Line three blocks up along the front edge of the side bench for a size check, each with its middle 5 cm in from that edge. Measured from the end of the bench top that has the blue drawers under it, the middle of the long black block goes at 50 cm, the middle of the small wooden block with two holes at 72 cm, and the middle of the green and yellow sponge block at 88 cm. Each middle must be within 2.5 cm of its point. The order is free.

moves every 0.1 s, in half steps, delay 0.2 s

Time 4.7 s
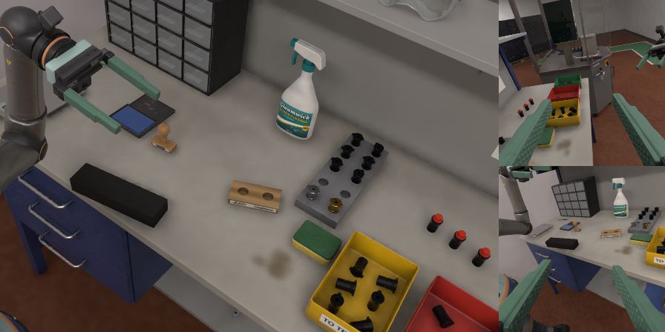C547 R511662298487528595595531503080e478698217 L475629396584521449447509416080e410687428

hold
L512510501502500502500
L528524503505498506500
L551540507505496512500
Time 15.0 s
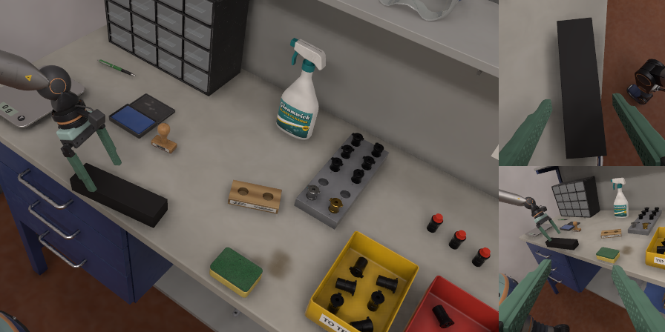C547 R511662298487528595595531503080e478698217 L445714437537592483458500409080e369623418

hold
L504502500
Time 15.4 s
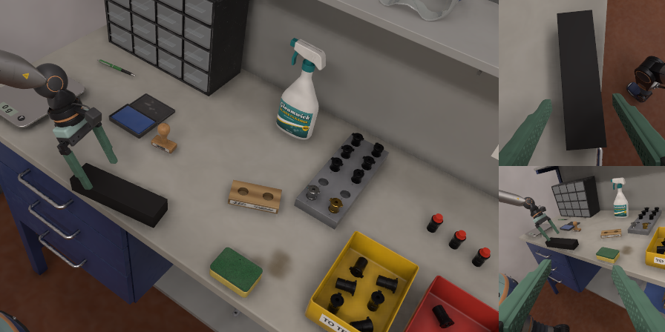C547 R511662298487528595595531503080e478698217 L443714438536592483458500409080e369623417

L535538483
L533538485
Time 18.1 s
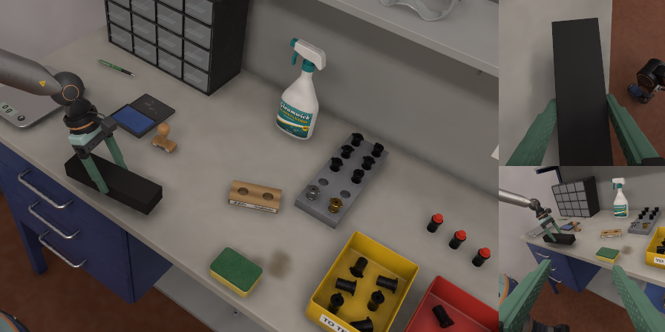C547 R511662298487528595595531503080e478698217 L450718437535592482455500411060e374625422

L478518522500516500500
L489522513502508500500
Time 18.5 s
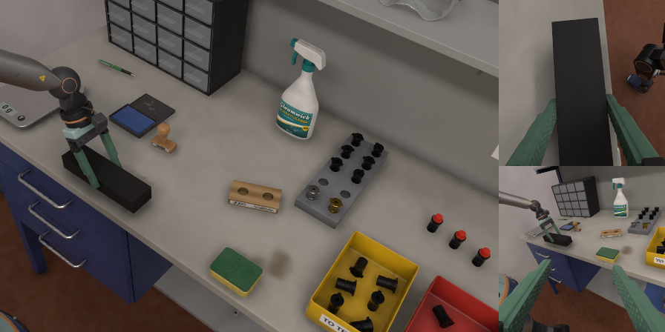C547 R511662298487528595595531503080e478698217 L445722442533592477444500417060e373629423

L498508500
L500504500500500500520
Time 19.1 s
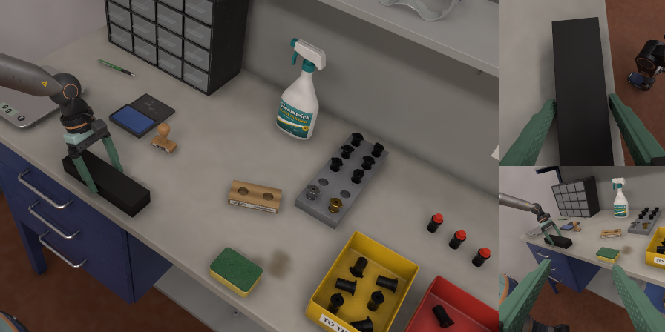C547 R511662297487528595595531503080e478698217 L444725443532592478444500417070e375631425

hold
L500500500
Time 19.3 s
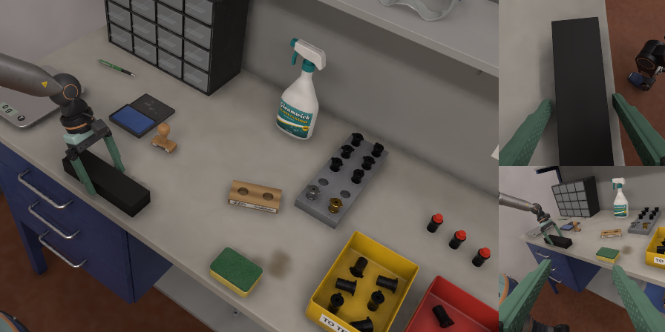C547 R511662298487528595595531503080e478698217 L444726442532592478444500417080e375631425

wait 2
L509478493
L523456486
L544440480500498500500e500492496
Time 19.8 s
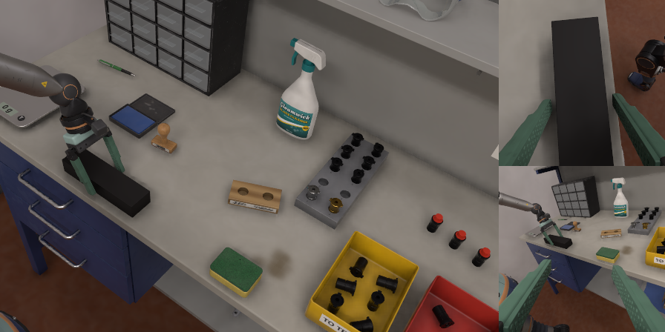C547 R511662298487528595595531503080e478698217 L444726442532592478444500417080e375631425

L564436480498492498500
L585452488498488496500
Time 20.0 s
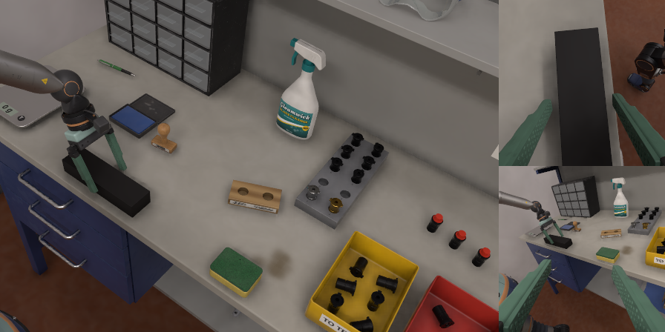C547 R511662298487528595595531503080e478698217 L447721441533592478444500417080e374629424

L600474497498486496500
L609490502498484496500
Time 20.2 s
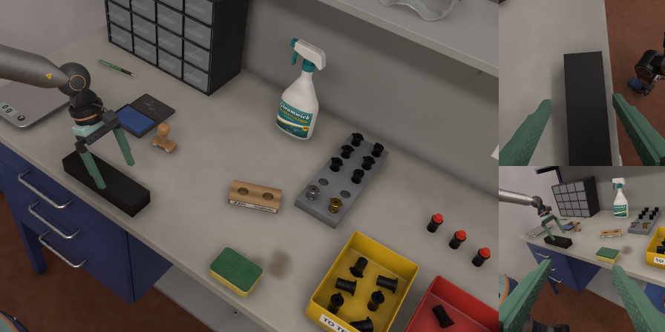C547 R511662298487528595595531503080e478699217 L454714439534592479446500416080e375629424

L609498506498484496500
L611500506500484496500
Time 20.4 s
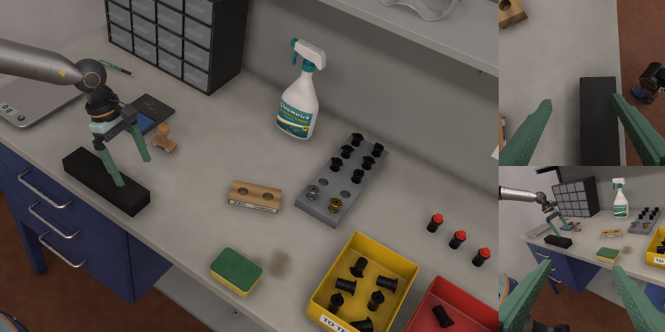C547 R511662297487528595595531503080e478699217 L462711438535591480449500414080e381632428

L613498508500484496500
L611498508500482496500
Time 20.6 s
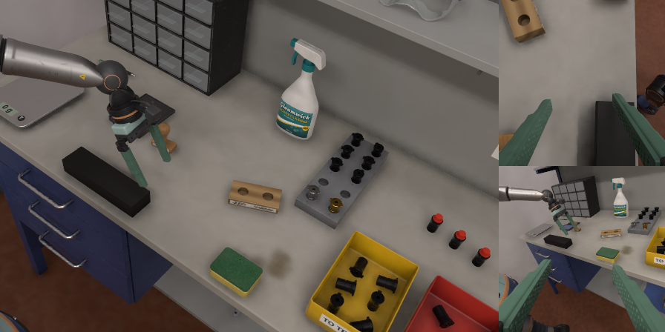C547 R511662298487528595595531503080e478699217 L473710439537591481454500411080e388637432

L611500508500482496500
L613502508499484494500e600590495
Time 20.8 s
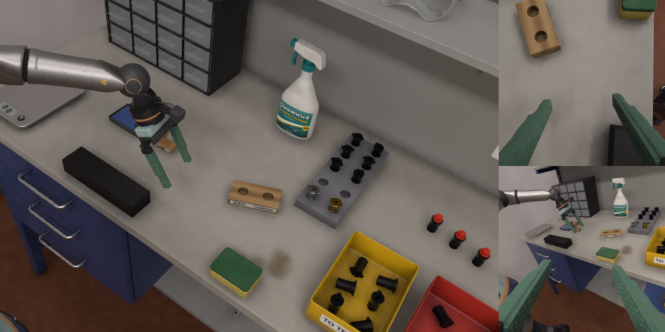C547 R511662298487528595595531503080e478699217 L489710440540590483461500408080e396647435

L611508508499484494500
L603518505502484496500
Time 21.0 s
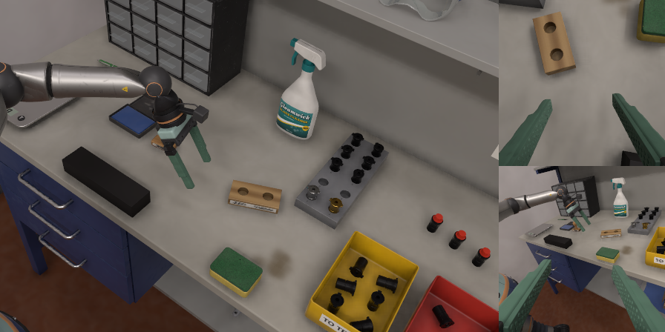C547 R511662298487528595595531503080e478699217 L498710441542590485466500406080e406659436

L595530501502486498500
L572530501502488496500
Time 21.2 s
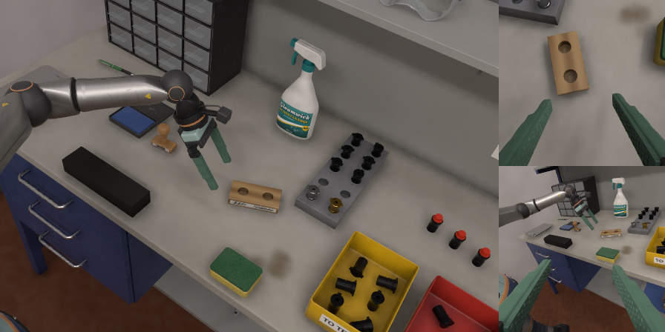C547 R511662298487528595595531503080e478698217 L513711442545589487473499404080e417667435

L548526500502492496500
L524514502502496498500
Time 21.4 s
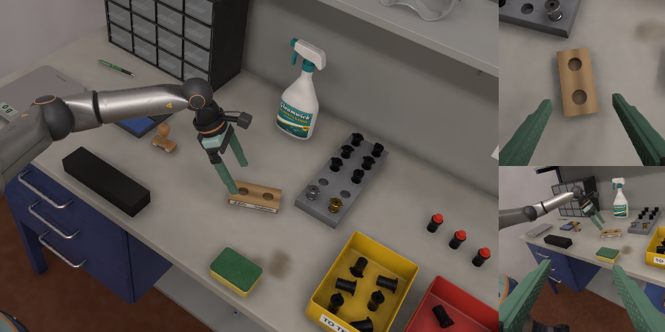C547 R511662298487528595595531503080e478698217 L523715442546588489479499402080e427672432

hold
hold
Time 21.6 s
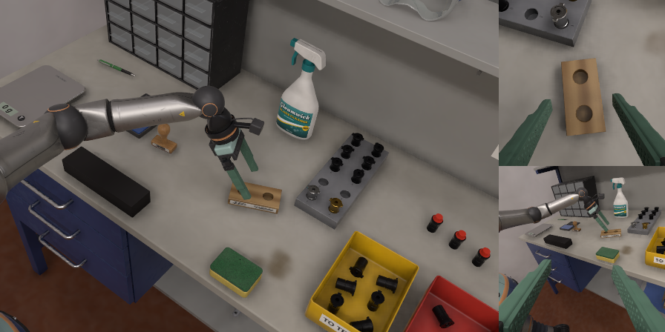C547 R511662298487528595595531503080e478698217 L529718442547588491482499402080e432674430

hold
hold
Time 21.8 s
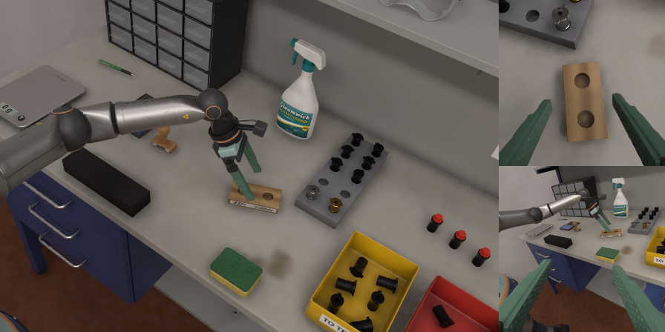C547 R511662297487528595595531503080e478698217 L530718442547588491482499402080e433674429

L504514498
L508526495500498500500
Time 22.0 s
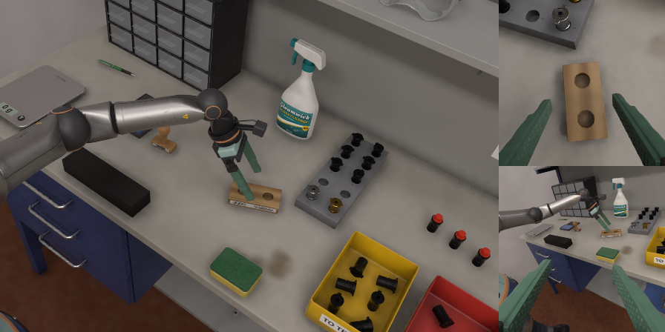C547 R511662297487528595595531503080e478698217 L530718442547588491482500402080e433674429

L508532495
L506530495500498500500
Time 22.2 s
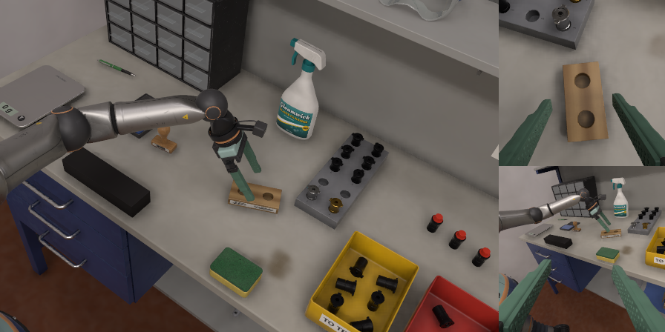C547 R511662297487528595595531503080e478698217 L530718442547588491482500402080e433674429

L506526497
L506524499
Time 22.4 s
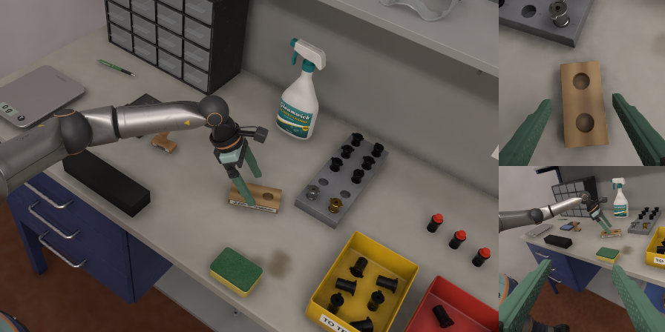C547 R511662298487528595595531503080e478698217 L531723442547588492483500401080e434675428

hold
L500504500
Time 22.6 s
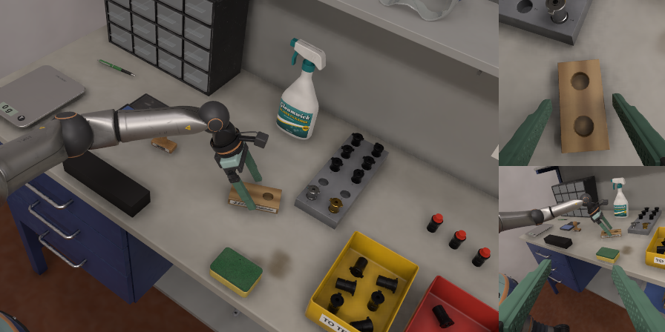C547 R511662298487528595595531503080e478698217 L531726441547588492484500401080e434677428

hold
L500500500500500500468
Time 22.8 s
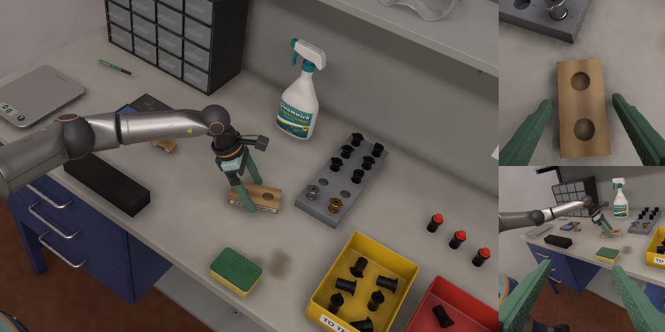C547 R511662298487528595595531503080e478698217 L532727441547588492484500401080e435677427

hold
L500500500
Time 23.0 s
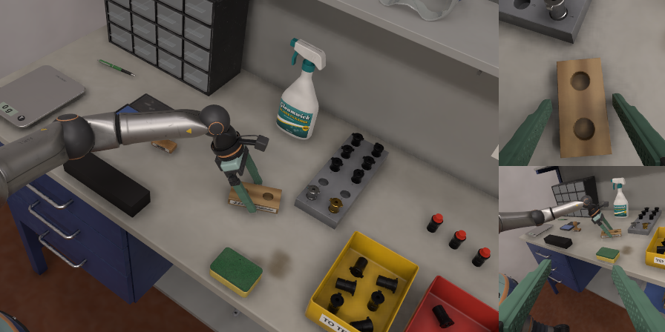C547 R511662298487528595595531503080e478698217 L532727441547588492484500401080e435677427

hold
hold
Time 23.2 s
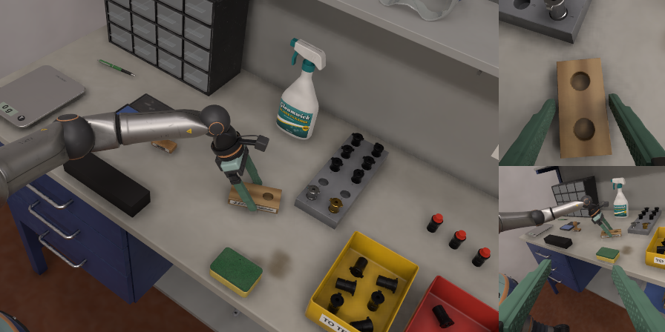C547 R511662298487528595595531503080e478698217 L532728441547588492484500401066e435677427

hold
L498494500500500500490
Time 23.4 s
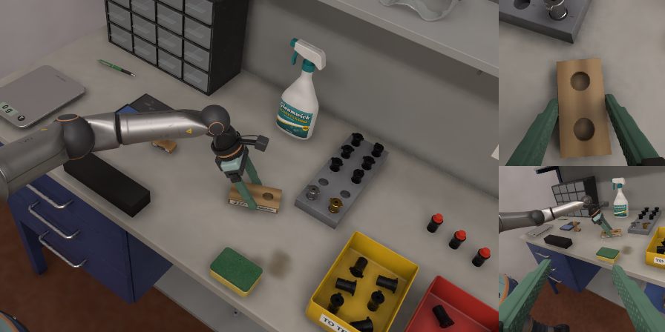C547 R511662298487528595595531503080e478698217 L532728441547588492484500401060e435677427

L496480498500500500490
L489468493
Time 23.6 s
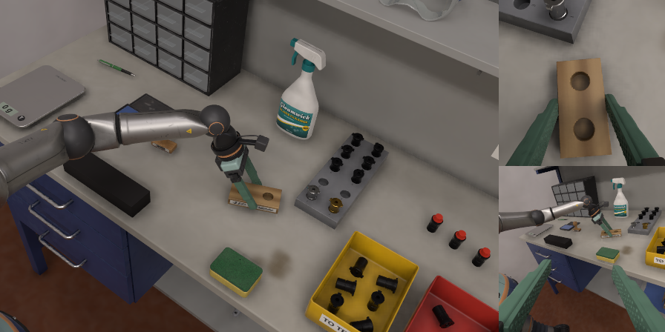C547 R511662298487528595595531503080e478698217 L532728441547588492484500401060e435677427

L478462484
L476470484
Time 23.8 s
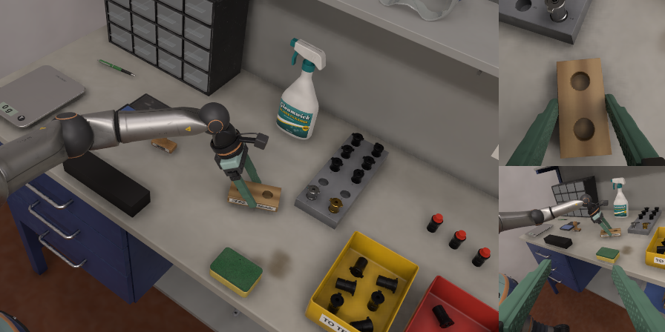C547 R511662298487528595595531503080e478698217 L531725441547588492484500401060e434677428

L487486491
hold
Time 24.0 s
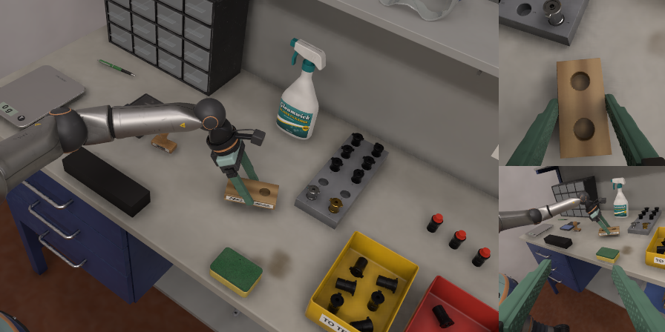C547 R511662298487528595595531503080e478698217 L528721439547588493484500401060e431675429

hold
hold
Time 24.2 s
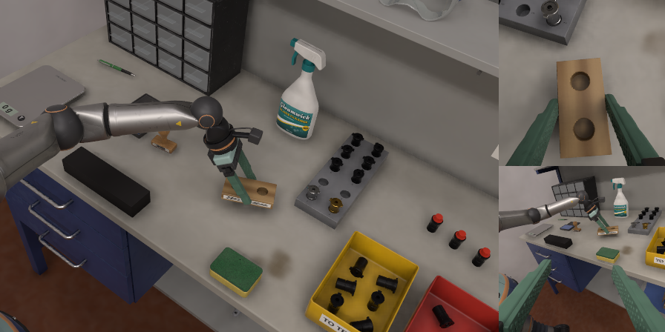C547 R511662298487528595595531503080e478698217 L528720438547588492484500401060e430674430

L485494489500504500500
L466490477500510500500
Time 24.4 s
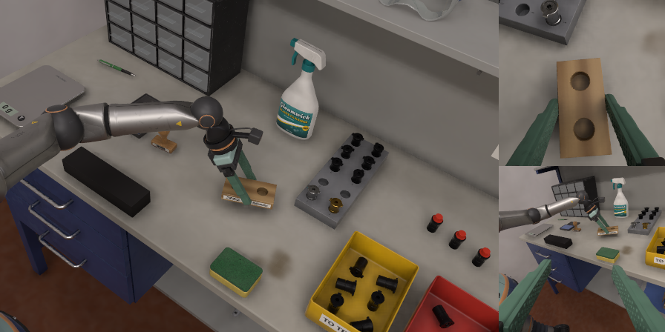C547 R511662298487528595595531503080e478698217 L528720438547588492484500401060e430674430

L444490463500518500500
L431490452500524500500
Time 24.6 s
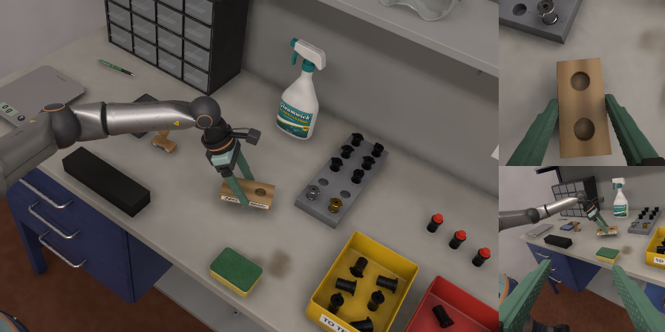C547 R511662298487528595595531503080e478698217 L525719437547588491482500402060e428674431

L421492447498526500500
L414496442498528500500
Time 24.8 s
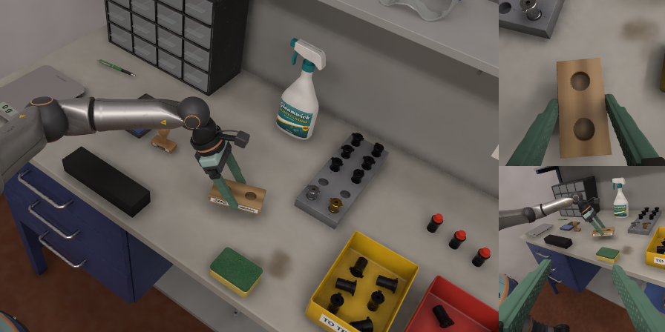C547 R511662298487528595595531503080e478698217 L519718432546588488474500403060e422672433

L412502440498528500500
L414508440498528500500
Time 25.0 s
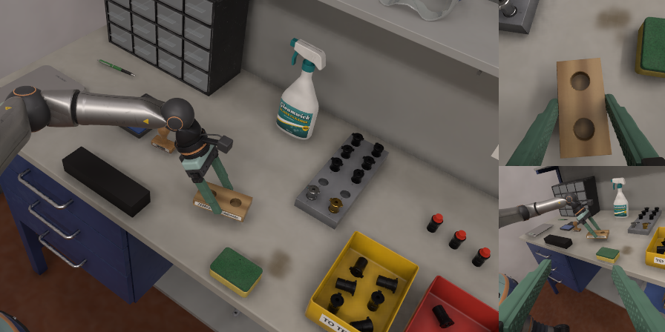C547 R511662298487528595595531504080e478698217 L513718428546588485467500405060e414668435

L425518447498526500500
L438526458500522500500
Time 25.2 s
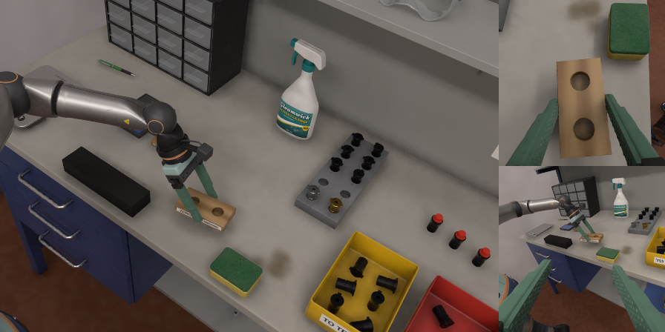C547 R511662298487528595595531504080e478698217 L503718421544588480458500409060e406661436

L462532475500514502500
L481532488
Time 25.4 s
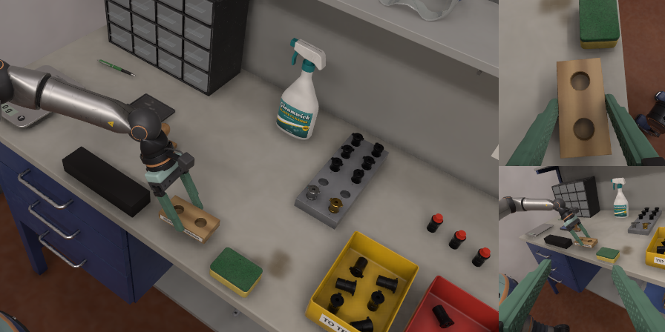C547 R511662297487528595595531504080e478698217 L493720414541587475447500415060e400654436

L493528495498502500500
L498522498
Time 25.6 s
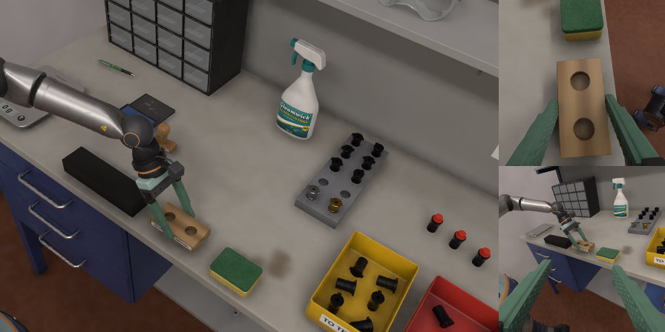C547 R511662297487528595595531503080e478698217 L490724412539588473444500417060e399651436

L500514500
hold
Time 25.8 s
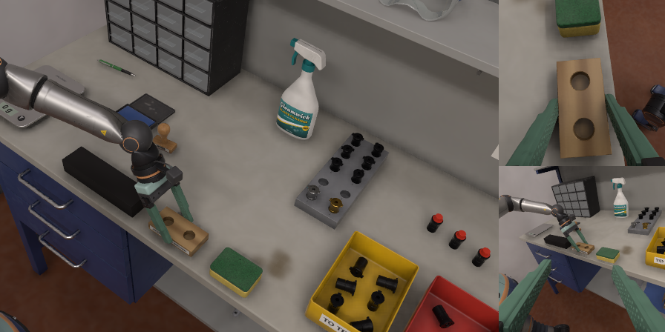C547 R511662298487528595595531503080e478698217 L490726411540588473443500417060e399652436

hold
L500506500500500500521
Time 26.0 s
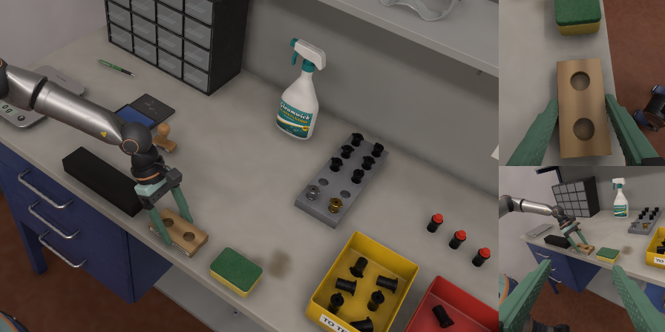C547 R511662297487528595595531503080e478698217 L490727411540588473444500417060e399652436

hold
hold
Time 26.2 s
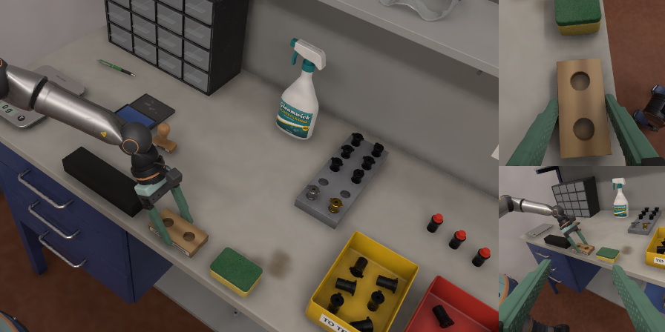C547 R511662297487528595595531503080e478698217 L490727411540588473444500417060e399652436

hold
L500496500
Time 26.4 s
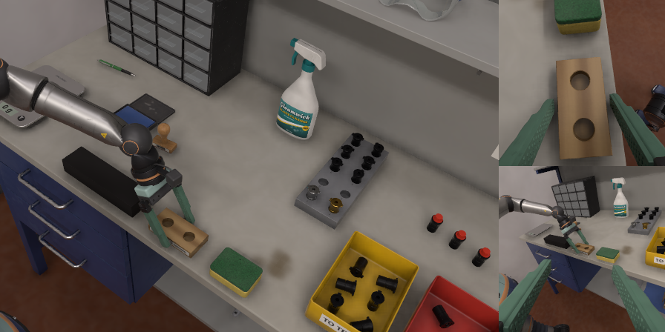C547 R511662298487528595595531503080e478699217 L490728411540588473444500417078e399652436

L498480502
L496462502
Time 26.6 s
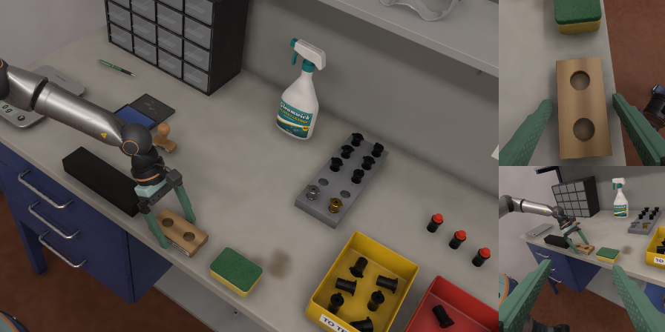C547 R511662297487528595595531503080e478698217 L489728411540588473444500417080e399652436

L494442505
L492428505
